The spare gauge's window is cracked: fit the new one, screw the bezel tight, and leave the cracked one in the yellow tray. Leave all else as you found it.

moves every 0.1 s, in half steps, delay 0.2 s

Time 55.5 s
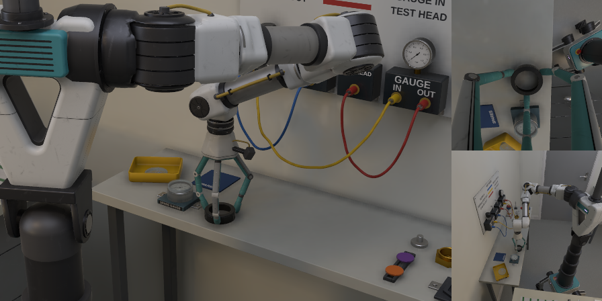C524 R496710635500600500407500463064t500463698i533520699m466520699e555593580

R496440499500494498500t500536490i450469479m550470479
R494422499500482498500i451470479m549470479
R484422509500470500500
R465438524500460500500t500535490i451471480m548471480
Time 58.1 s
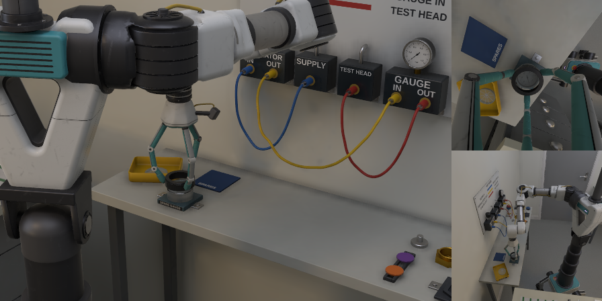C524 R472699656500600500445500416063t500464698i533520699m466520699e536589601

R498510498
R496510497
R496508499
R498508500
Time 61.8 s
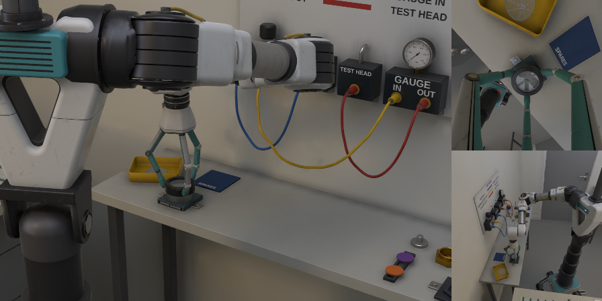C524 R471702655501600500598499482063t500464698i533520698m466520699e537608596

Ri450473479m550474480
hold
Rt500517497i473486493m526486493
R498498500500498502500t500499500i500500501m500500501
Ri501500500m499500500
Rt500499500i501500500m499501500
R498500500500492500500t500499500i501500500
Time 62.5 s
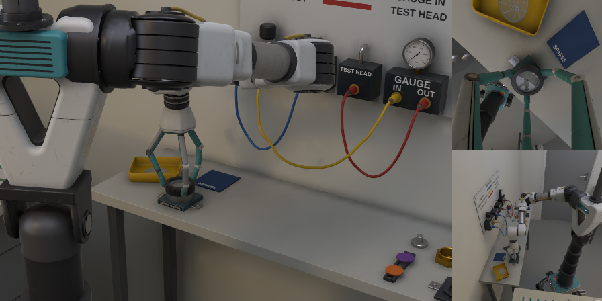C524 R471702655501600500597500478066t500463698i533521699m465521699e537609596

R498500498500482500500t500498500i502501500m499501500
R498498498500454500500t500496500i503501500m498501500
R498498498500416500500t500497500i502501500m499501500e504484503
R498498498500382500500
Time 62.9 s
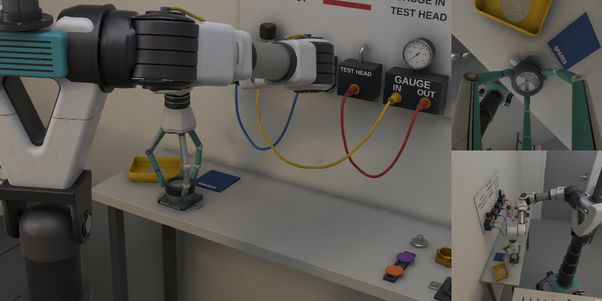C524 R471702656500600500598500482070t500461698i535522699m463522699e537609596

R496498497500364500500t500498501i501500500
R496496497500360500500e501476506
R498496498500358500500m500499500
R498496500500358500500
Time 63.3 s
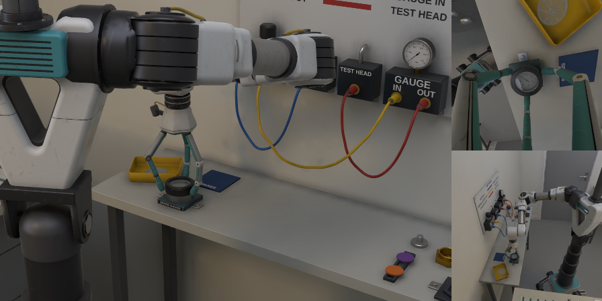C524 R471703655500600500593500538075t500457698i537523699m462523699e537606597

R498498500500358500500e501476506
R498498498500358500500
R498496498500358500500
R498498498500356500500e499478506
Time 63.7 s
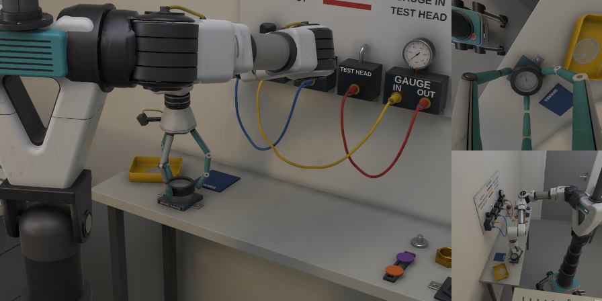C524 R471702655500600500536500593076t500456699i538523699m462522699e537603598

R498498498500356500500
R498498500500358500500
R498498498500358500500e497478507
R498496498500358500500
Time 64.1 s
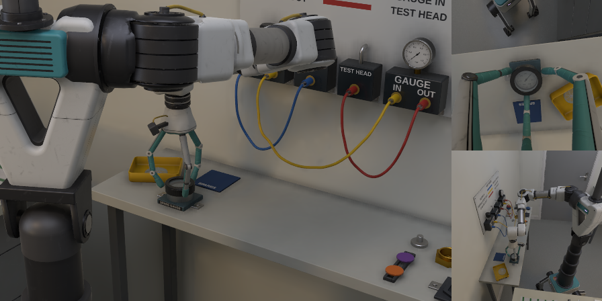C524 R471702655500600500455500590076t500456699i538523699m462522699e537599599

R498496498500358500500
R498496498500358498500
R498498498500358498500e497480506
R498498498500358500500
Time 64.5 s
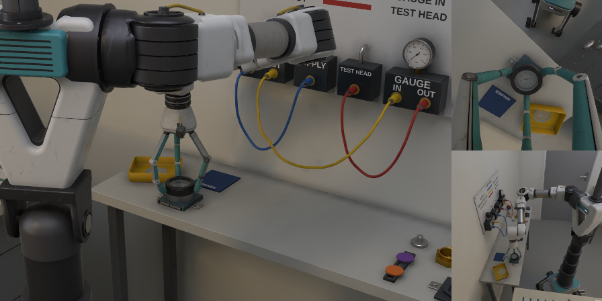C524 R471702655500600500404500529076t500456699i538523699m462522699e536595600

R498496500500356500500
R496498497500356500500e495482507
R496498497500358500500
R498498498500358500500
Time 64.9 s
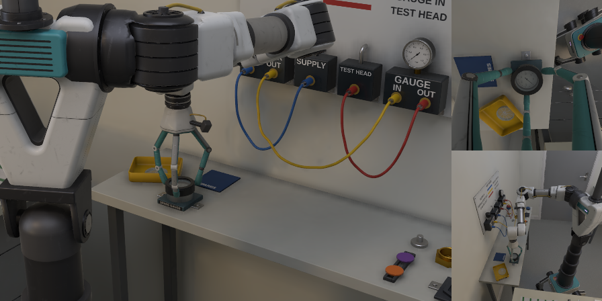C524 R472702655500600500414500449076t500456699i538523699m462522699e536592601

R498496498500358500500e497484504
R498496500500358500500
R498496498500358500500
R498498498500358500500e495484505
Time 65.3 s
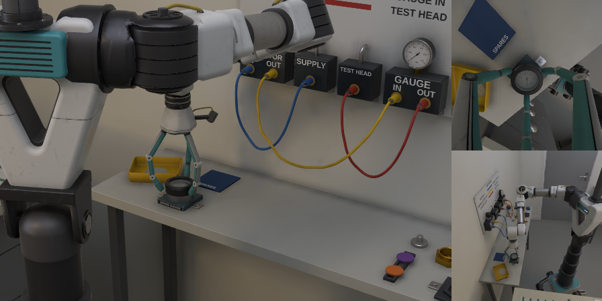C524 R472702655500600500479500402076t500456699i538523699m462522699e535589602

R498498498500356500500
R498496500502382500500
R498498498500426500500
hold
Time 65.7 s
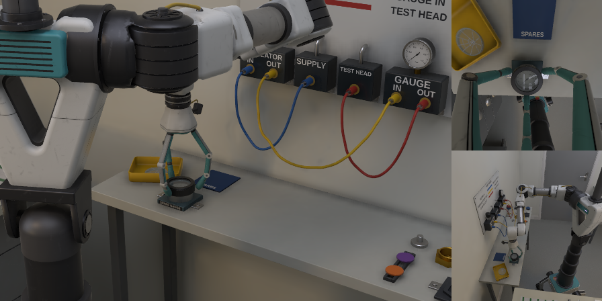C524 R472702655500600500557500418076t500456699i538523699m462522699e534586603

R498498498500490500500
hold
hold
Rt500503500i498498500m502499500
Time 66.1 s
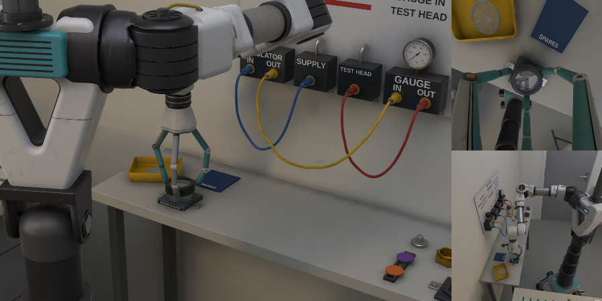C524 R472702655500600500580500440076t500456699i538523699m462522699e534586603

R498498500500504500500t500505500i496497500m504498500
R496498499500514500500m504498500
R496498499500530500500t500504500i496498500m504498500
R496498497500566498500t500514498i482490497m518489497e500504500
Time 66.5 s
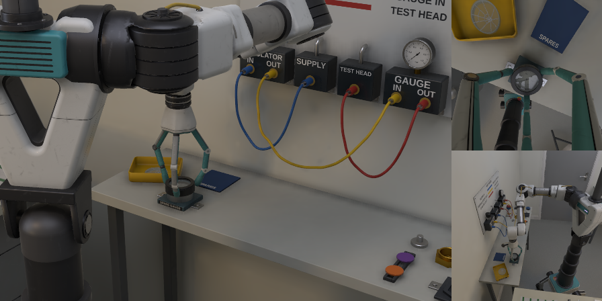C524 R472702655500600500580500440069t500459699i535521699m464521699e534586603

R498498498500602498500t500529492i462479488m536477488
R498498498500628498500t500539487i450472479m549470479
R498498498500638500500t500534490i455475483m543474483e507514493
R499496496502642500500t500529493i461478487m538477487
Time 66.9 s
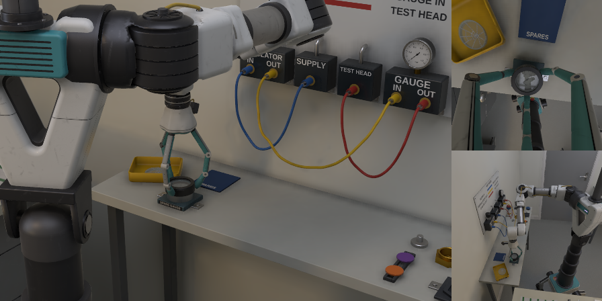C524 R471702655500600500550500414064t500463698i534519699m467520699e534586603

R499496496502642500500t500526494i464481489m535479489
R496496497500642500500t500524495i466482490m532480490e510516490
R496496497500642500500t500523495i468483491m531481491
R496496497500644500500t500522495i469484491m530482491
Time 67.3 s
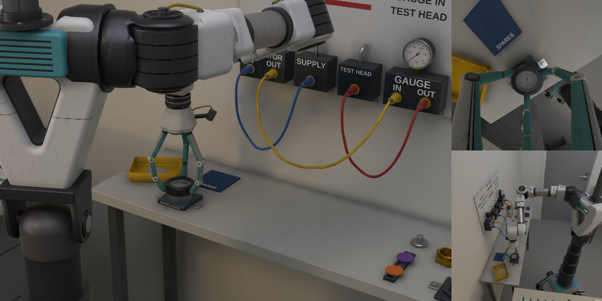C524 R472702655500600500472500404064t500463698i534519699m467520699e535589602

R496498497500644500500i469485491e505514495
R496498497500642500500m529483491
R496496497500642498500i468484491
R496496499500642498500m530482491
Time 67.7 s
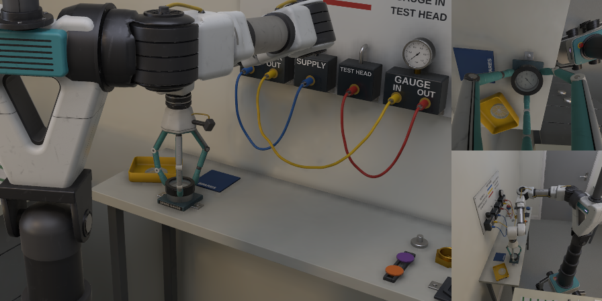C524 R472702655500600500410500456064t500462698i534519699m466520699e536592601

R496496499500644500500
R496498499502644500500e506522491
R496498499502642500500
R496496499500642498500t500523495i467484490m531483491e501516496
